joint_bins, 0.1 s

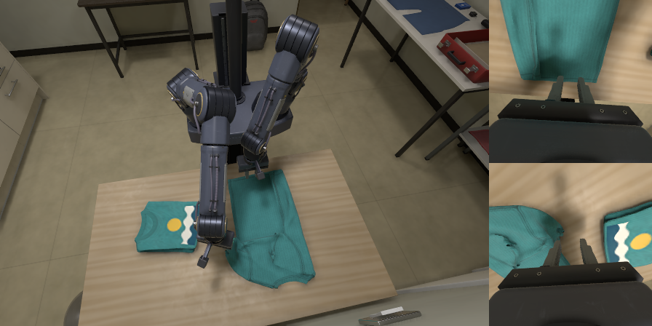R joints -27 69 -47 70 28 55 11, 592 -170 111, 0 -1 -100, -41 -91 1, 37. L joints -42 49 -11 114 -17 30 50, 350 -1 122, 0 0 -100, 0 -100 0, 28. Torso joints 578. Base. Camera 802 -128 969, -51 11 -85, 19 98 1

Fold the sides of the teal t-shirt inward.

129 133 127 122 130 130 138 86 121 136 129 124 131 126 135 65 128 128 128 128
